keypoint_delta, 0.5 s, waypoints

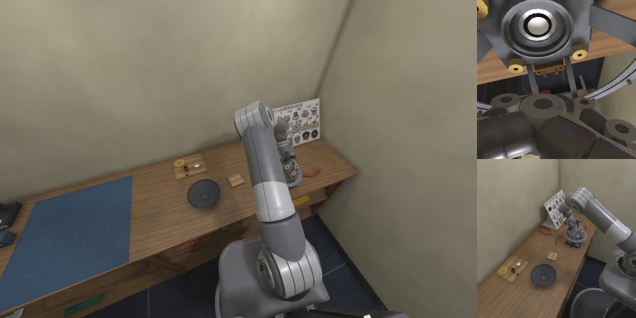R 284 748 529, 27 79 -55, 96 -20 19, 7, tips 0 -26 166, 30 -54 61, 0 4 173, -30 -55 58. Base. Camera 864, 0 76 66, 100 0 0

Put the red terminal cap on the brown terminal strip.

R508533477508499502495502499t500502499i500501500m500496498r500501500 B500500500
